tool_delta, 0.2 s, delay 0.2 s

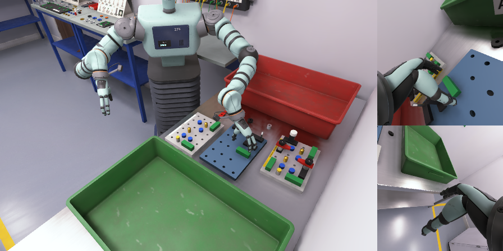R -361 591 791, 0 100 0, 8 0 -100, 81, tips 13 -10 103, 18 89 104, 3 90 105. L 203 703 656, -1 100 0, -70 -1 72, 74, tips 12 4 105, 20 -83 106, 5 -83 105. Base. Camera 783, -2 67 74, 100 3 0

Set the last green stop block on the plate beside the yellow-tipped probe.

R500500500t500500500 L493490506500500491499t500500500i500500500m500500500 B500500500
